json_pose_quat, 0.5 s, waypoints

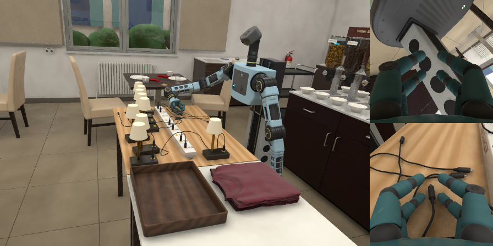R 424 -275 834, -27 85 -45, 95 30 0, 19, tips 18 -18 131, 19 18 131, -19 18 131, -19 -18 131. L -26 223 473, -10 -77 -63, 66 -53 53, 17, tips 19 17 131, 19 -17 131, -19 -16 131, -19 17 131. Base. Camera 966 1540 1465, -29 -89 -36, -96 28 7
{"right": {"position": [0.424, -0.275, 0.834], "rotation": [0.425, -0.500, -0.687, -0.312], "gripper": 0.019, "thumb": [0.018, -0.018, 0.131], "index": [0.019, 0.018, 0.131], "middle": [-0.019, 0.018, 0.131], "ring": [-0.019, -0.018, 0.131]}, "left": {"position": [-0.026, 0.223, 0.473], "rotation": [0.381, 0.852, 0.303, -0.194], "gripper": 0.017, "thumb": [0.019, 0.017, 0.131], "index": [0.019, -0.017, 0.131], "middle": [-0.019, -0.016, 0.131], "ring": [-0.019, 0.017, 0.131]}, "base": [0.000, 0.000, 0.000]}

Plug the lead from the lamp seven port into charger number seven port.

{"right": {"position": [0.423, -0.274, 0.831], "rotation": [0.419, -0.496, -0.699, -0.300], "thumb": [0.018, -0.017, 0.130]}, "left": {"gripper": 0.018, "thumb": [0.019, 0.016, 0.131], "middle": [-0.019, -0.017, 0.131]}}
